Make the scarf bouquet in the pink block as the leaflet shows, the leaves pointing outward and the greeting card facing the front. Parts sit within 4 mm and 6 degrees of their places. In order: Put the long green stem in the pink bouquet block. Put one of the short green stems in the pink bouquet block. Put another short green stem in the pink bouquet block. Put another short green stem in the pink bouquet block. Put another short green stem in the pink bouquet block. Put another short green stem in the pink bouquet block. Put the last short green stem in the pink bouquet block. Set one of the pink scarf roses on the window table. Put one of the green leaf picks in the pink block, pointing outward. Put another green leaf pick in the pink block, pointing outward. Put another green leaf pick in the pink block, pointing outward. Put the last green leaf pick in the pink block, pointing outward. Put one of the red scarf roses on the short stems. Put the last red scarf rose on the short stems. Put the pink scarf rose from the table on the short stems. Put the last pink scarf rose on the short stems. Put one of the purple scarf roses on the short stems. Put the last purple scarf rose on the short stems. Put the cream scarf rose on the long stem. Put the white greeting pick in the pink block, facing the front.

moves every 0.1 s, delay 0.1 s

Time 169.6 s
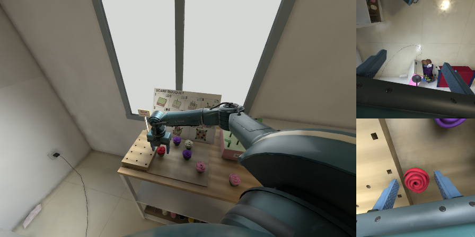C537 R478639359499600500597501477069e548565339 L397561228501600500456500410110e384537160 E464537

R501501500500500499460
R502501500499500500460
R502502500499500500460
R501502500500500499490
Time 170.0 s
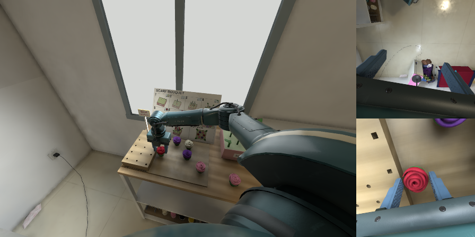C537 R477638359499600500597501477052e548565339 L397561228501600500456500410110e384537160 E464537

R501502500500500499490
R501502500500500500490
hold
hold
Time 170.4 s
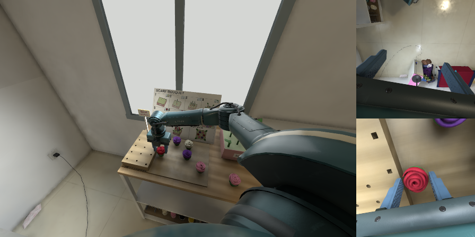C537 R478638359499600500597501478052e548565339 L397561228501600500456500410110e384537160 E464537

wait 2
R504487500
R509473501500501499500e511484504
R520466504500504500500
R533468506499507500500
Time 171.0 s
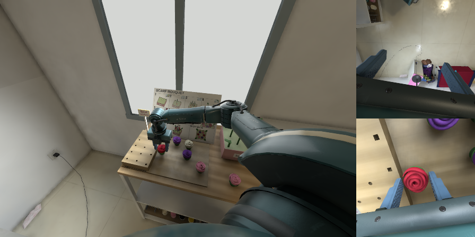C537 R481631359500600500597500476052e554560340 L397561228501600500456500410110e384537160 E464537

R542471509499510500500
R546475509500512500500
R548478509500512500500
R548480509500512500500
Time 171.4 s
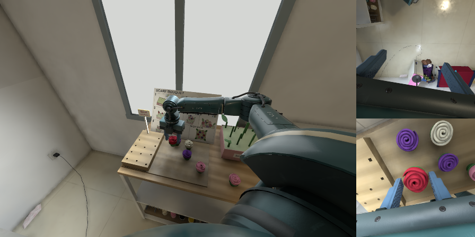C537 R502618363500600500591500459052e573554337 L397561228501600500456500410110e384537160 E464537

R549482510500513499500
R550483509499513499500
R549483509499512500500
R549483509500512500500
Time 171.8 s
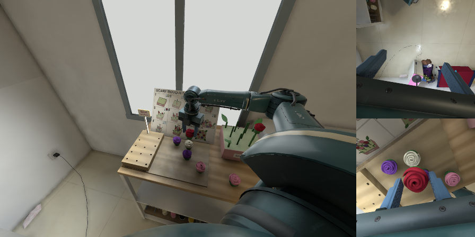C537 R521611367500600500583500444052e589548329 L397561228501600500456500410110e384537160 E464537

R550483510500513500500
R550483509500512500500
R550483509500512500500
R550483510500513499500
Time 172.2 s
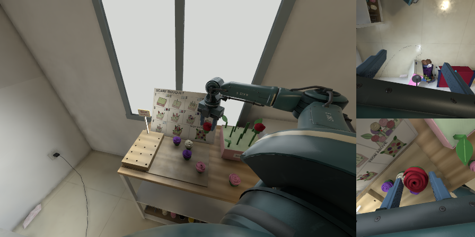C537 R544603371499600500571500429052e601543319 L397561228501600500456500410110e384537160 E464537

R550484510500512499500
R549486510500511500500
R545489508500508500500
R539494507500504500500
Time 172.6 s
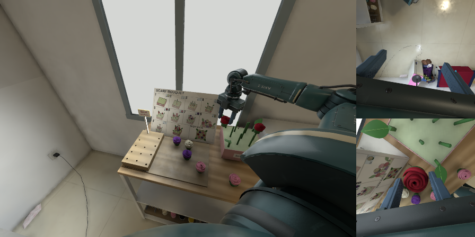C537 R568596376500600500556500417052e607540312 L397561228501600500456500410110e384537160 E464537

R526504505
R513512503
R504510501
hold
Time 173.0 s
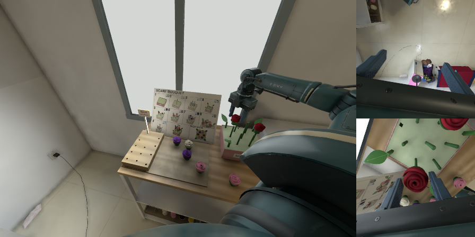C537 R575599377500600500555500417052e608539310 L397561228501600500456500410110e384537160 E464537

hold
hold
R501503500
R501507499
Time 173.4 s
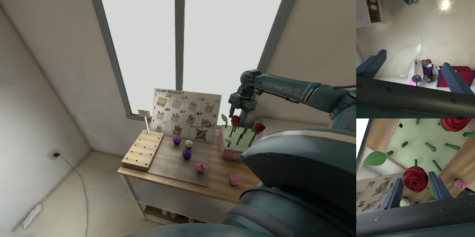C537 R575599377500600500556500417052e609539310 L397561228501600500456500410110e384537160 E464537

R501509499
R500510500
R500511500
R500511500
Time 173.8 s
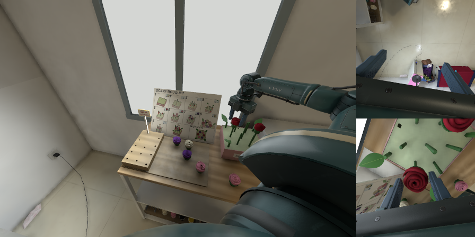C537 R576603377500600500556500417052e608539310 L397561228501600500456500410110e384537160 E464537

R500510500
R500508500
R500504500
R500504500
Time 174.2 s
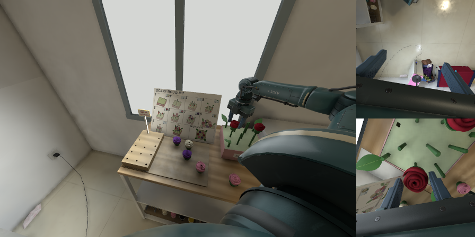C537 R576607377499600500555501417052e608540310 L397561228501600500456500410110e384537160 E464537

hold
hold
R500504500500500499511
hold
hold
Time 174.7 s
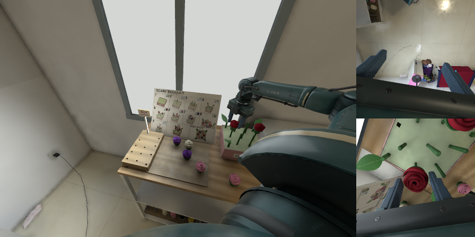C537 R575607377500600500555500417058e608540310 L397561228501600500456500410110e384537160 E464537

hold
hold
R500499500
hold
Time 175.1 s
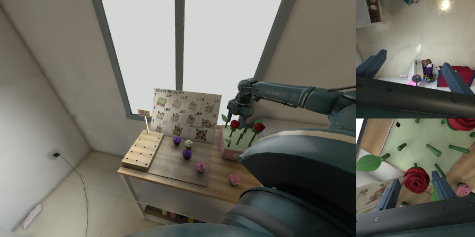C537 R575608377500600500555500417063e608540310 L397561228501600500456500410110e384537160 E464537

hold
hold
R500485500
R499471496500500500508
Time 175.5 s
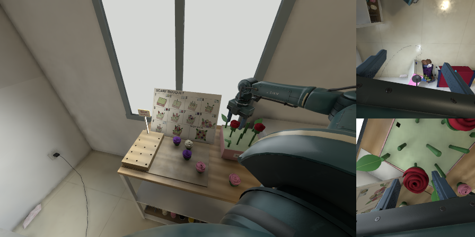C537 R575605377500600500555500417063e608539310 L397561228501600500456500410110e384537160 E464537

R496473479500497500500e511497486
R493483462499494500500
R492497452499491500500
R491510449500488500500
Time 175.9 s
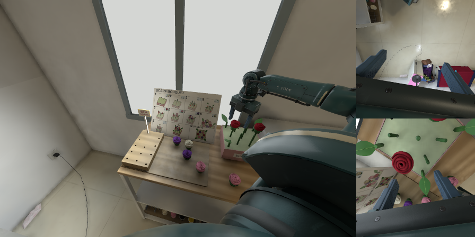C537 R573597363501600500562500422071e614537300 L397561228501600500456500410110e384536160 E464537

R490517448500487501500
R490520448499488501500e511493470
R491523449499488500500
R491526452499487500500
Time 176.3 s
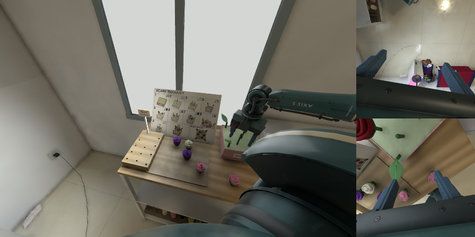C537 R569606340500600501576500435071e619533287 L397561228501600500456500410110e384537160 E464537

R492532456499487500500
R493537461500488500500
R495539471500490500500e499500504
R497538482500493500500
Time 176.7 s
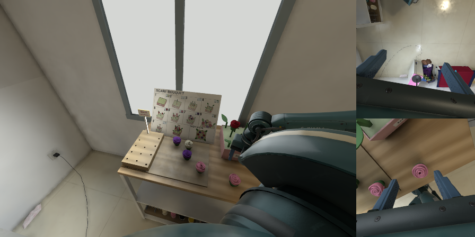C537 R565623323500600500587500451071e619531285 L397561228501600500456500410110e384537160 E464537

R498532491
R499524496
R500513499
hold
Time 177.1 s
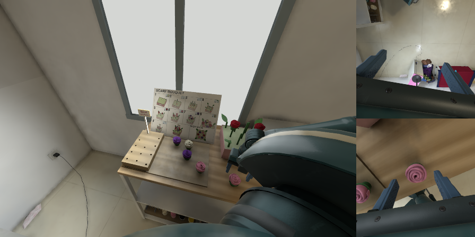C537 R565632321500600500588500452071e618533290 L397561228501600500456500410110e384537160 E464537

hold
R500500500
R500502500
R499510498
R498518496
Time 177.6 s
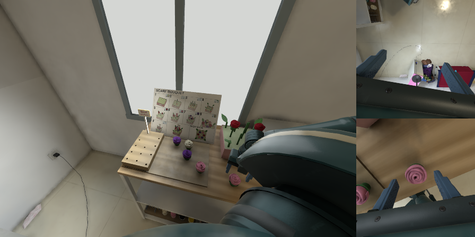C537 R565633321500600501588500452071e617533292 L397561228501600500456500410110e384537160 E464537

R498520497
R499517499
R500510500
hold
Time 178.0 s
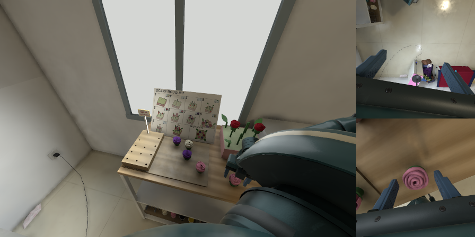C537 R564641320500600500588500452071e615536297 L397561228501600500456500410110e384537160 E464537

hold
R500500500500500500460
R500500500500500500460
R500500500500500500460
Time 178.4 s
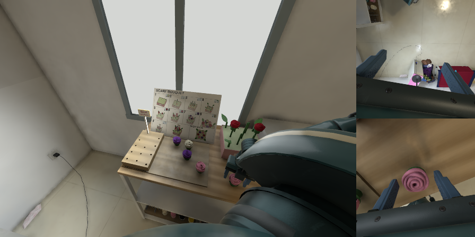C537 R564641320500600500588500452062e615536297 L397561228501600500456500410110e384537160 E464537

R500500500500500500460
R500500500500500500490
R500500500500500500490
R500500500500500500490
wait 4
R501485501
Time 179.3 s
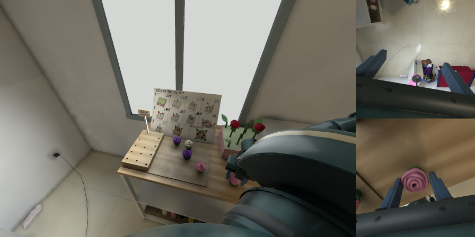C537 R564641320500600500588500452052e615536297 L397561228501600500456500410110e384537160 E464537

R502469504
R506460511e509490472
R511457520e508493472
R514456527499499501500e506496477
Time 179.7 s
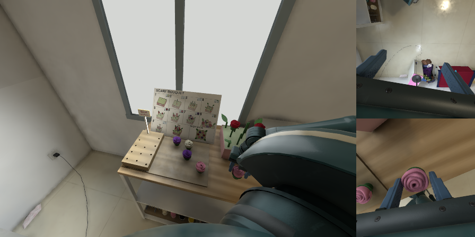C537 R567625325500600501588500452052e619531286 L397561228501600500456500410110e384537160 E464537

R517458530
R518460533
R519462535
R520464537500499500500
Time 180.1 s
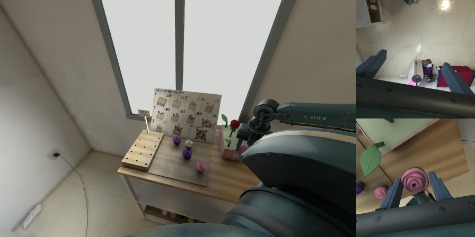C537 R575607339500600500588500453052e620530282 L397561228501600500456500410110e384536160 E464537

R521467539
R521470540e496508518
R522474542
R524479544500499499500
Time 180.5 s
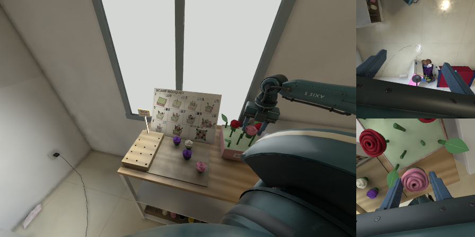C537 R585593357499600500589501454052e618533289 L397561228501600500456500410110e384537160 E464537

R525484545
R526490546
R526497546
R522510539
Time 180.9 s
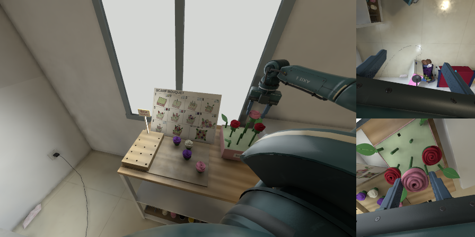C537 R596588377499600499589500454052e612537304 L397561228501600500456500410110e384536160 E464537

R517520530501499499500
R510524518
R504523507
R501514501
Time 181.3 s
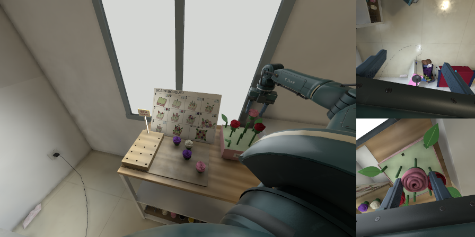C537 R601597385500600499589500455052e608539311 L397561228501600500456500410110e384536160 E464537

hold
hold
hold
R500504500
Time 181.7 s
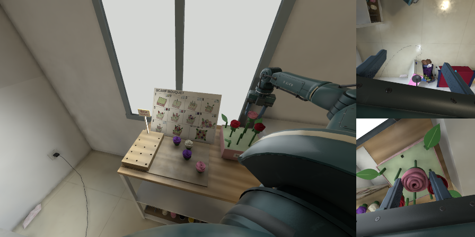C537 R601599385500600500589500455052e608539311 L397561228501600500456500410110e384536160 E464537

R500508500
R500510500
R500510500
R500511500
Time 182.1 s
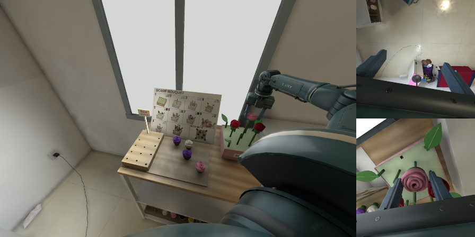C537 R601603385500600500589500455052e608540311 L397561228501600500456500410110e384536160 E464537

R500511500
R500510500
R500508500
hold
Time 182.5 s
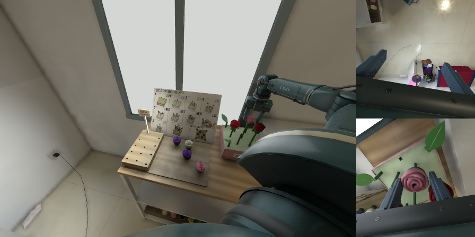C537 R601607385500600500589500455052e607540311 L397561228501600500456500410110e384536160 E464537

hold
hold
R500502500500501500511
hold
R501501500500500500500
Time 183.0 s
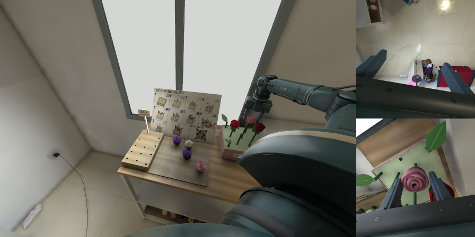C537 R601607386500600500589500454058e607540312 L397561228501600500456500410110e384536160 E464537

hold
hold
R500500500
hold
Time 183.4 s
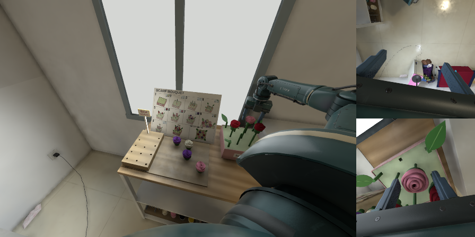C537 R601607386500600500589500455063e607540311 L397561228501600500456500410110e384536160 E464537

hold
R499485499
R497471497500499500507
R484470489500496500500
R471478480500492500500
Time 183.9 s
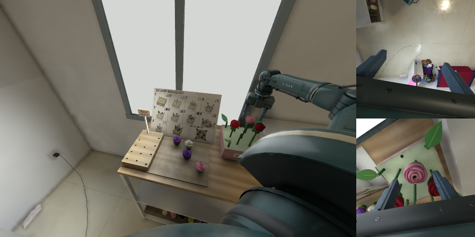C537 R598598383500600500590500457070e609538309 L397561228501600500456500410110e384536160 E464537

R464489475500487500500
R463499474499483500500e508498488
R463505475499481500500e505500491
R464507476500481501500e504499493
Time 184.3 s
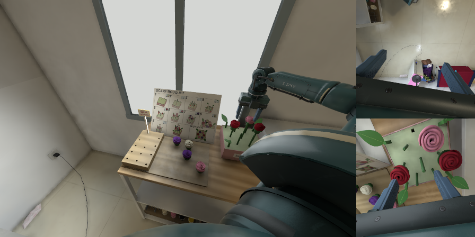C537 R582596372501600500598500480070e612537303 L397561228501600500456500410110e384537160 E464537

R465509475499481501500
R464509475499481500500
R465510475500482500500
R465509475500482500500
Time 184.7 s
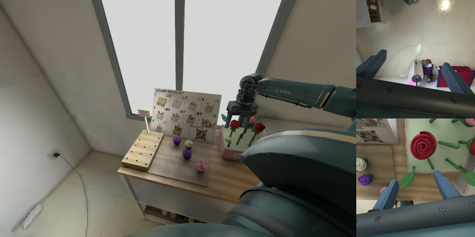C537 R566600361501600500600499508070e613536303 L397561228501600500456500410110e384537160 E464537

R465509475499481501500
R465510476499481501500
R465511476500482500500
R465512476500482500500
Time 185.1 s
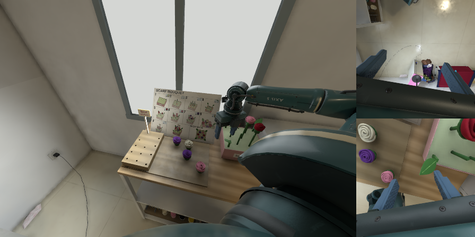C537 R550604350500600500593500536070e611538306 L397561228501600500456500410110e384537160 E464537

R466515476500481500500
R468518477500481500500
R469522478500482500500
R471527480500483500500
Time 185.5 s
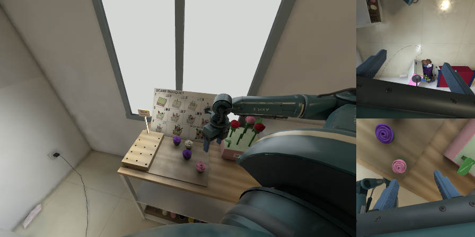C537 R536612340501600500579499561070e605542314 L397561228501600500456500410110e384537160 E464537

R477532484500487501500
R484535489499491501500
R491531494
R497524498500499500500
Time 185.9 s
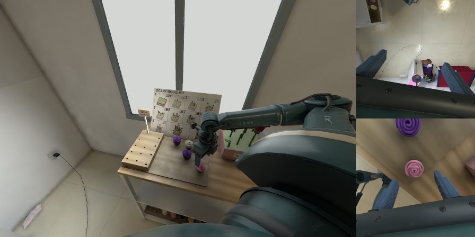C537 R528627335500600500569500572070e599549321 L397561228501600500456500410110e384537160 E464537

R500513499
hold
hold
hold
R501510501e497499503
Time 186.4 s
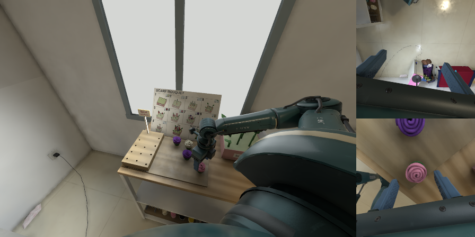C537 R528630334500600500569500572070e598550321 L397561228501600500456500410110e384537160 E464537

R502519502
R501520502
R501518500
R500510499
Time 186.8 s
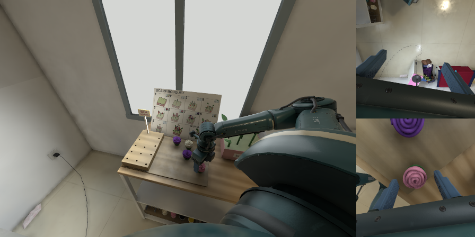C537 R529637335500600500569500572070e596552323 L397561228501600500456500410110e384537160 E464537

hold
R500500500
R501500500500500500460
R501500500500500500460
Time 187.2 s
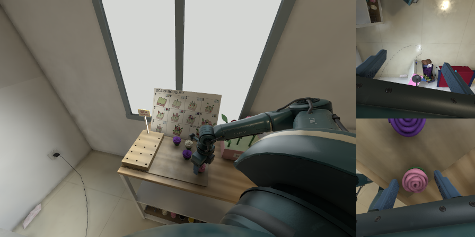C537 R529639335500600500569500572070e596552323 L397561228501600500456500410110e384537160 E464537

R500500500500500500460
R500500500500500500460
R500500500500500500490
R500500500500500500490
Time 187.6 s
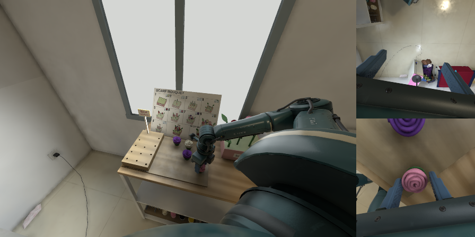C537 R529639335500600500569500572052e596552323 L397561228501600500456500410110e384537160 E464537

R500500500500500500490
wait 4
R501486501
R503472502500501500500
R508463504500505500500
R515458508500510500500
